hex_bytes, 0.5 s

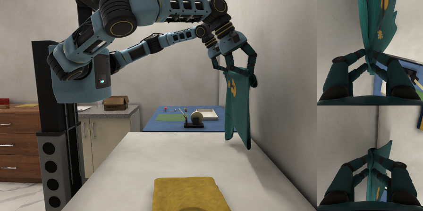R 289 20 757, 50 86 -6, -86 51 10, 1, tips 19 -4 130, 19 14 130, -19 9 128, -19 -8 129. L 335 22 1157, 50 86 -5, -86 50 10, 1, tips 18 1 129, 19 -16 130, -19 -11 127, -19 6 126. Base. Camera 1173, 0 17 99, 100 3 0

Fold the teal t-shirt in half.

805B128BD77F804801FFF800800800800800800800800800800800800800B128C27807FF800FEF800800800800800800800800800800800800800800800
